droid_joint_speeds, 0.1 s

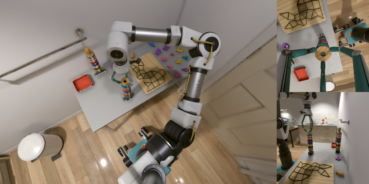R joints 144 52 -113 106 -62 96 105, 464 -196 1042, 0 0 -100, -57 82 0, 45, tips 0 -28 199, 25 15 199, -26 15 199. Torso joints 226. Camera 161 -44 1721, 27 -23 -93, -64 -77 0

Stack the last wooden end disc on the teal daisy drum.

[-0.07, 0.03, -0.02, 0.09, -0.07, -0.09, 0.04, 0.83, 0.000, 0.000, 0.000, 0.000, 0.000, 0.000, 0.000, 0.000, 0.000, 0.000]
